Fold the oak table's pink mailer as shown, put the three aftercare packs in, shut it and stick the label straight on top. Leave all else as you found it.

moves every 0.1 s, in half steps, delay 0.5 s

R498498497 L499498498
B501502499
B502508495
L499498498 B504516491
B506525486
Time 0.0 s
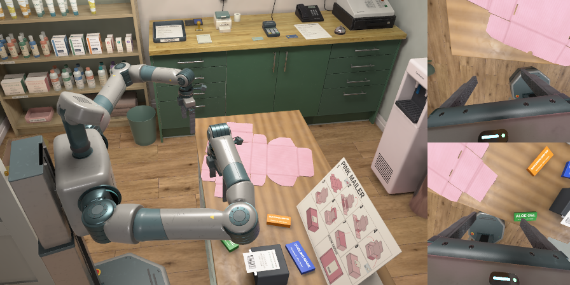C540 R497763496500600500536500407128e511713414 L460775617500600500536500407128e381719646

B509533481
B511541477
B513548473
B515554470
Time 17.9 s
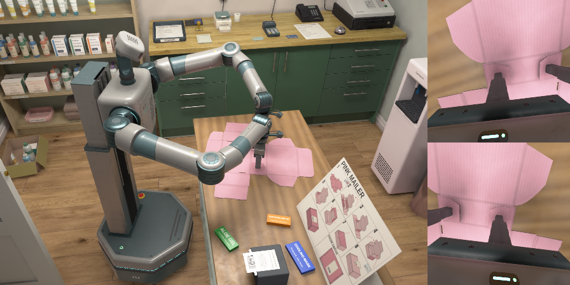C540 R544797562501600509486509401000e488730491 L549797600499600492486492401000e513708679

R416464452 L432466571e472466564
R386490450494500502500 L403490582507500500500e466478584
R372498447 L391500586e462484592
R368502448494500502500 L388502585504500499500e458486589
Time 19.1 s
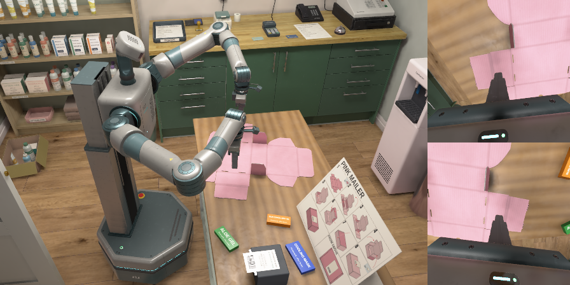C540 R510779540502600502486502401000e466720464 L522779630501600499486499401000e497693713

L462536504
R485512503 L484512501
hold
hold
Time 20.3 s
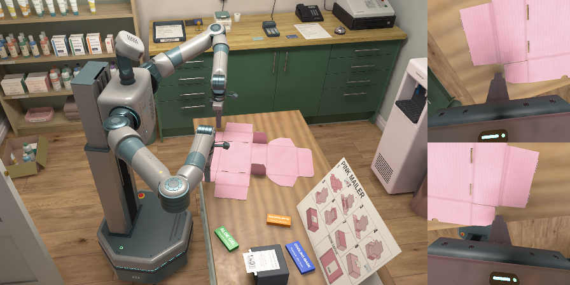C540 R485797538500600500486500401000e459729457 L498797639500600500487500401000e496701719

R501500516500500500500 L497500485
R500484512 L498482489
R500462514 L498462487
R501444521 L497444481e492462495
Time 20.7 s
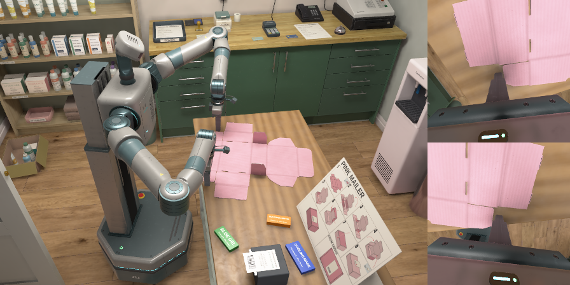C540 R484800538500600500487500401000e459731457 L498800637500600501486501401000e499703716

R500438526 L495440477
R498458508 L497458492
R495484489 L500484512
R496528479e474516479 L501528521e489508524
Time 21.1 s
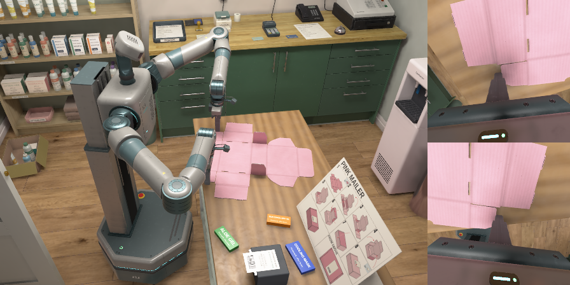C540 R485798539499600499487498401000e461730459 L498797636500600502487502401000e499701714

R496558483e476532482 L500558519496500501500e501546521
R496558498509500499500 L498558504491500501500e503548519
R499536510518500498500 L496534491482500502500
R500506514528500496500 L497504488471500502500
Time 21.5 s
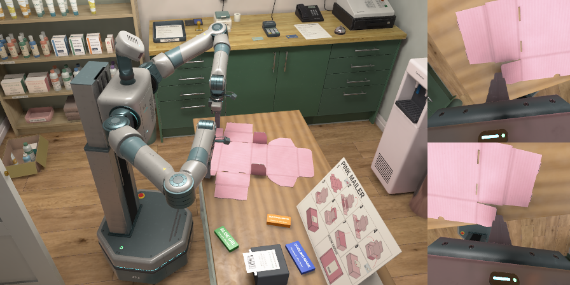C540 R485792540500600499487499401000e462726459 L497791635500600501486501401000e498696714

R499484513539500494500 L495484489460500505500
R499470517545500492500 L495472484454500506500
R501464521548500493500 L494464480451500506500
R504460528545500492500 L496460472456500505500
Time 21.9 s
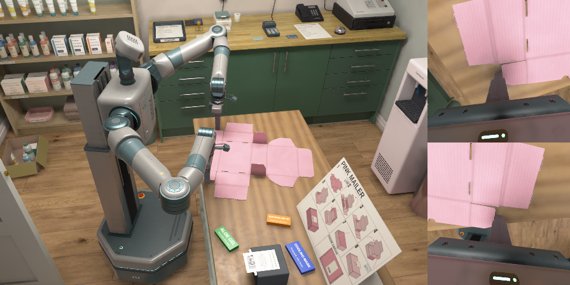C540 R485800539500600505487505401000e458731456 L498800636499600495487495401000e497703718

R504460536539500494500 L493460464462500504500
R506464549532500494500 L492464451469500504500
R509472561524500496500e513500506 L489472440476500504500
R509478573512500500500e551500524 L489480428488502500500e539490458
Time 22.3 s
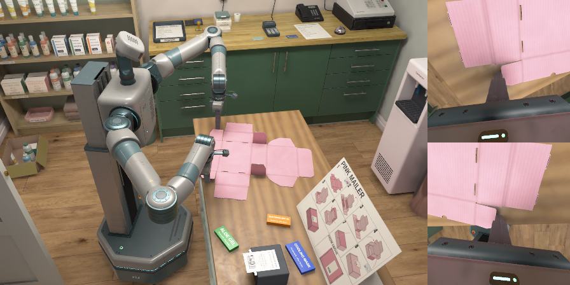C540 R485797541503597525487525404000e444734448 L497797635496597475487474404000e488709733

R509488580500500500500e587496546 L486488421500500500500e565472424
R510502584485500503500e621494572 L487500415515500497500e589456384
R510516584473500503500 L487516415527500497500e600452353
R508534578463500505500 L489534424537500495500e601456326
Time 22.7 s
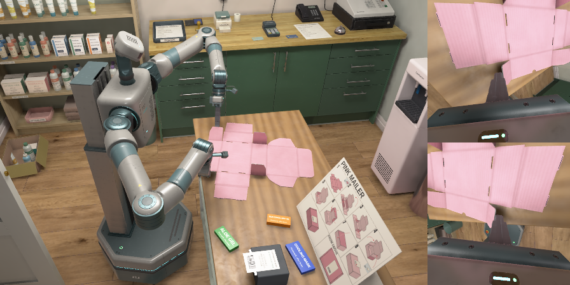C540 R486791547506590543488544411000e439735445 L496791628495590457488457411000e483713738

R508546567457500504500 L489546436543500493500e592462316
R503544546454500506500 L490544456545500492500e571462320
R500534526456500505500 L494534476545500492500
R498520511466500503500 L495520489532500494500
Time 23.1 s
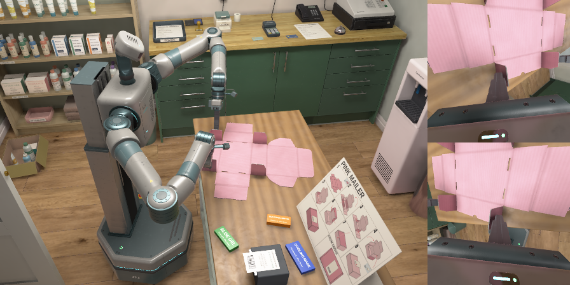C540 R488791560505592539488539409000e455734455 L495790615495592462488461409000e495707723

R498508504
L497504499506500498500
R498502501 L497502499
R498484497506500501500 L498482504497500502500
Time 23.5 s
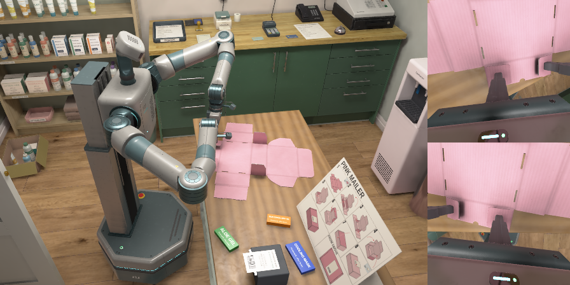C540 R489798569501599515487515402000e477731475 L494797606498599485487485402000e508700694

R496460491507500500500 L499458510492500503500
R494430473 L501430528
R490410459500500500500 L502410544498500501500
R488402453496500501500 L502404551504500499500e459442558
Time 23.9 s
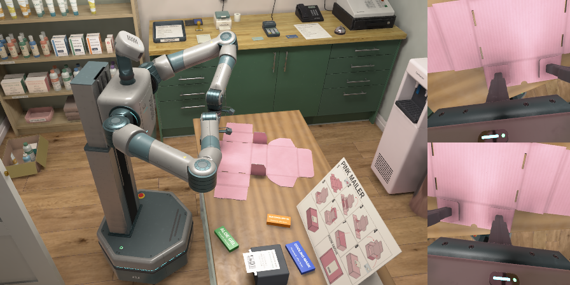C540 R489798569501600506487506401000e482729481 L494798606500600494487494401000e510698686

R490408456491500501500 L503408546509502499500e461440540
R495434470 L502434532
R498464482
hold
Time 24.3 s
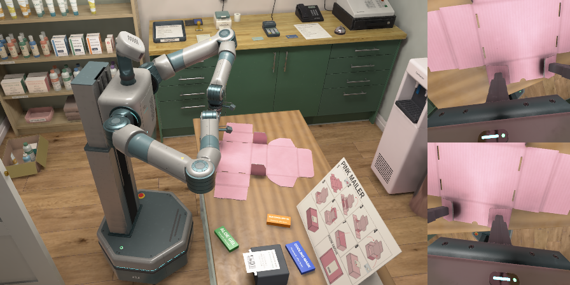C540 R488788565501600509486509401000e478724476 L494787611499600491487491401000e506694694

R499496498
hold
hold
hold
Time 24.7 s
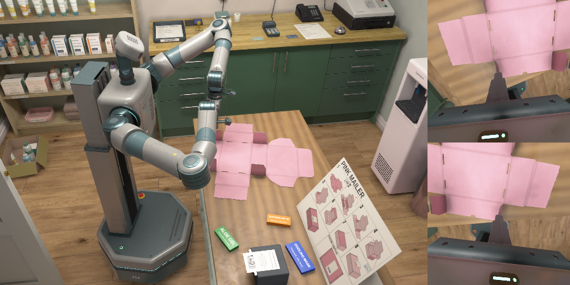C540 R487778560501600506486506401000e475716473 L495778615499600495486495401000e501686700

R497496499502520499540 L532494476500500500540
R499494498504542495540e490488492 L566488452500500500540
R499490498506560494540 L596484430500498500540
R498490497505568492540 L603486423502500499540
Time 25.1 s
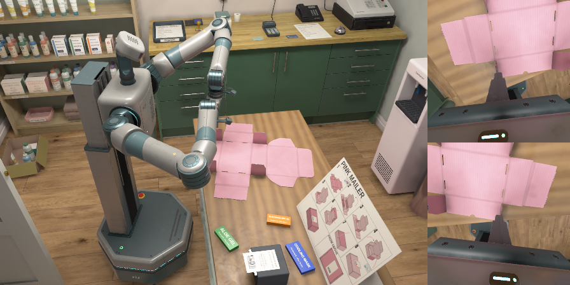C540 R487777560501600505486505401000e475716473 L495777616499600495486495401000e500685700

R496490498506570494540 L602496422504500502540
R497488499506570491530 L596510423504500507534
R499488498506568491500 L585536425509500513500e539544391
R499490498506568491500 L574556427513498520500
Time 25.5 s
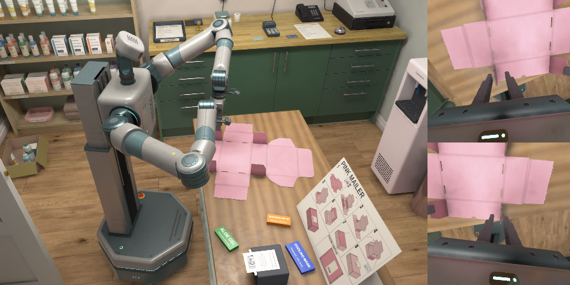C540 R488777560504600506470507405040e473714472 L503776610499600495486495401046e503686695

R499490498506568494500e497482499 L565572431517500522500
R496490498506570494500 L555578438517500522500
R497488499507570493500 L540576455513500516500
R496488501506570491500 L521568474
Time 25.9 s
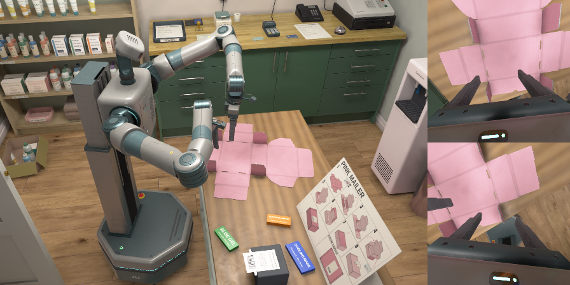C540 R487775559510599507436512424098e472712471 L519777597495600498486497401110e509690681

R497488499506568491500 L509560492502500503500
R497490502505568492500 L502554499500500500500
R498502501505568492500e514486517 L500550500
R498518501506566494500 L500546500
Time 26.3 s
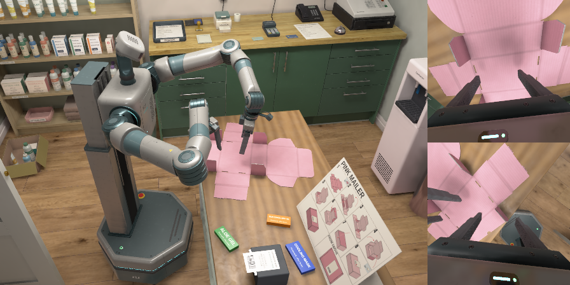C540 R487774558516599505413517454098e472709471 L529789587482598507486505401110e514702661

R499544498504548495500 L499536503
R502570499503528498500
R505590497502512499500
R505592497
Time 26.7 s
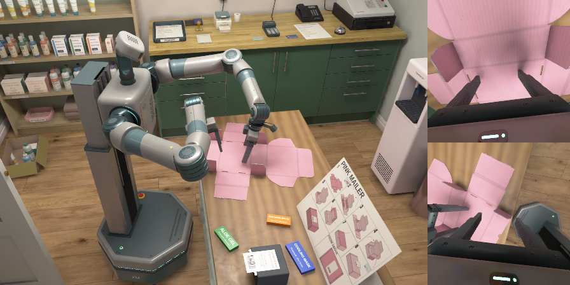C540 R487773558523597500403523496098e474706474 L530798585480598508486505401109e515709657

R503566498e508544505
Re503522501
hold
hold
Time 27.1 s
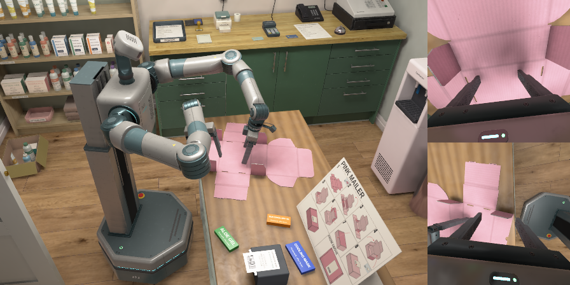C540 R487784558524597497404524513098e477712476 L530799585480598503486501401109e516710659

hold
hold
hold
R503500498
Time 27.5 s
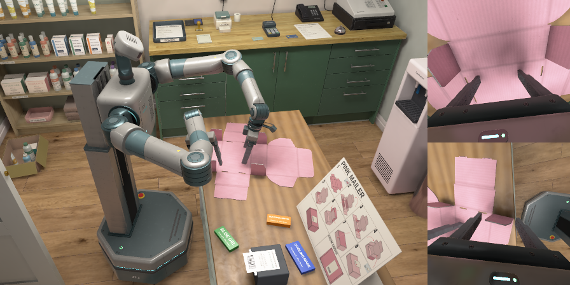C540 R487790558524597497404524513098e478718476 L530799585480598503486500401109e516711660

R505500497
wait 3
R511504498
R519504497
R526490495
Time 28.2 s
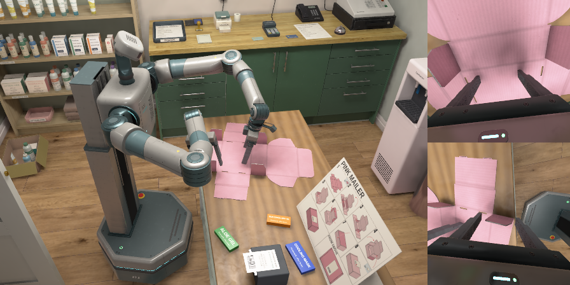C540 R488790558524597497404524513098e477718476 L530799585480598503486500401109e516711660

R528470496
R533456495
R542452494
R549458494
R553462494
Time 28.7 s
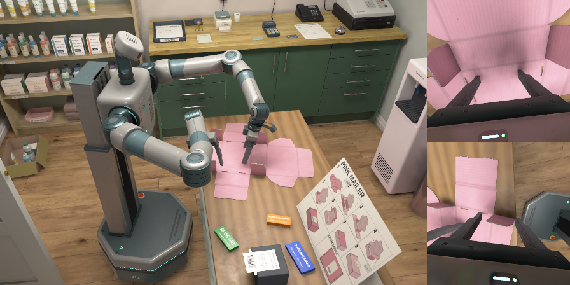C540 R489791558524597497404524513098e477718475 L530799585480598503486500401109e516711660

R558470493
R561476491
R564484492e499490503
R566492491
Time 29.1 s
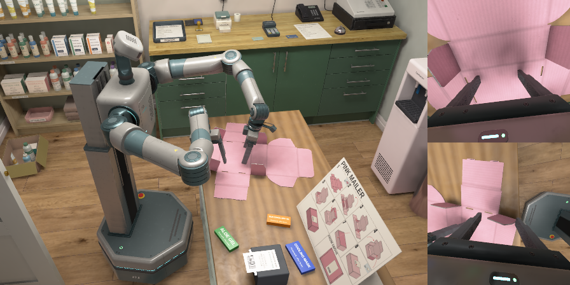C540 R493785557523597497403523513099e476714474 L530799585480598503486501401109e516711660

R564500492
R562506493
R559510492
R555514493
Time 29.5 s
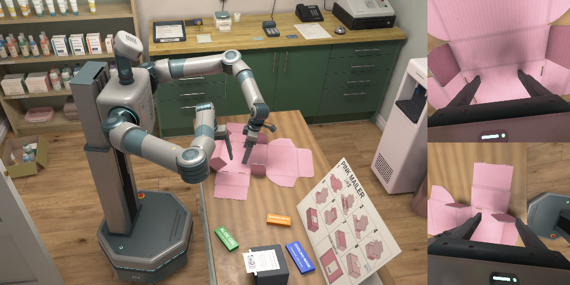C540 R503779556522597497403522513098e475712474 L530799585480598503486501401109e516711660

R540512495
hold
hold
hold
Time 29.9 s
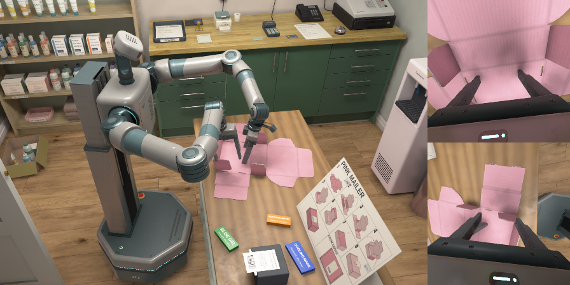C540 R511778555522597497403522513098e476712475 L530799585480598503486501401109e516711660

L498508501
L499482503e495478474
L503444508e492458484
L508406516e488438496
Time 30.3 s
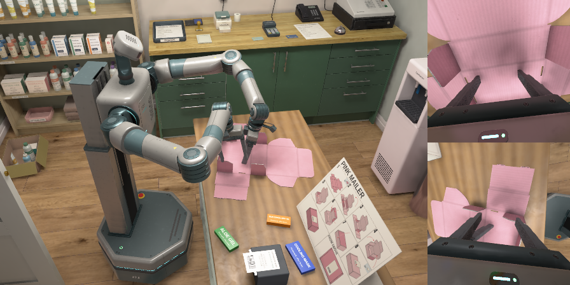C540 R516779555522598497403522512098e476712475 L530799585480598503486501401109e516711660

L525388534505500504500e488444515
L544400553501500509500e492464524
L565428570499498517500
L579452580499498520500
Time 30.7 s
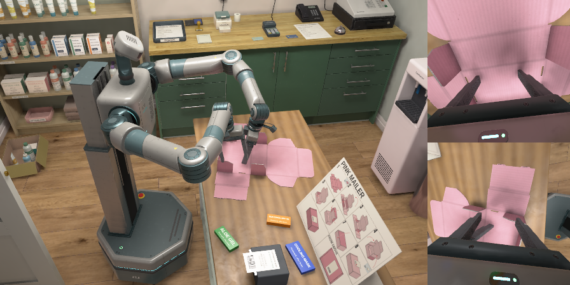C540 R516779555521598498403521513099e476712475 L531797586480598506486503401110e515709658

L585470586498500523500
L581486583498500525500
L562512565499500527500
R504508499 L539538541501500528500
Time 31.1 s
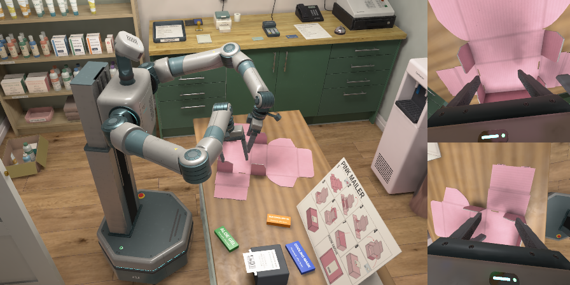C540 R516779554522598498403522513098e476712475 L538780594475597507486504401110e514701662

L518560520503500527500
L505568508505500526500
L502572503505500523500
L498566501505500523500
